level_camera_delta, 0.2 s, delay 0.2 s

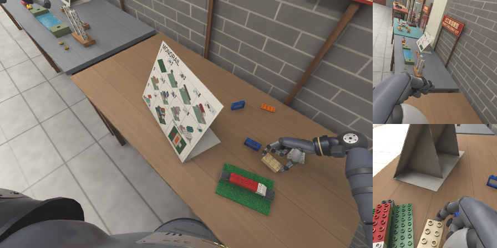R 313 602 251, -47 81 -36, -62 -1 78, 38, tips 15 12 124, 17 84 125, 7 45 63, -10 43 56, -22 42 51. L -278 120 370, 54 56 63, 72 8 -69, 96, tips 15 12 123, 21 -106 124, 4 -106 125, -13 -107 122, -28 -104 102. Base. Head 13 55. Camera 680, 0 82 57, 100 0 0

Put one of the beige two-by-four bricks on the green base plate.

R450510488497464504486t503522497i500477497m500500500r500500500l500500500 L500500500
